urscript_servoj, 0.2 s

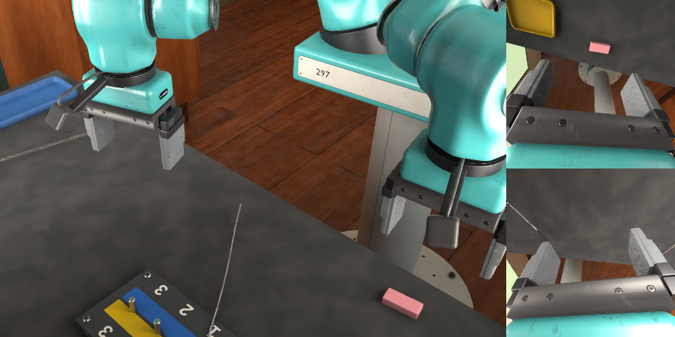R joints -14 47 88 -25 53 18, 699 -138 126, 0 0 -100, 22 -98 0, 94. L joints -7 38 98 -27 49 25, 652 244 143, 0 0 -100, 0 -100 0, 94. Camera 1096 326 545, -65 -46 -61, -58 82 0
servoj([-0.2449, 0.8272, 1.5307, -0.4351, 0.9194, 0.3157]) # right
rq_move(0) # right
servoj([-0.1142, 0.6627, 1.7144, -0.4648, 0.8623, 0.4365]) # left
rq_move(0) # left

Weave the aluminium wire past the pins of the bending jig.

servoj([-0.3127, 0.8535, 1.5546, -0.4245, 0.8938, 0.2673]) # right
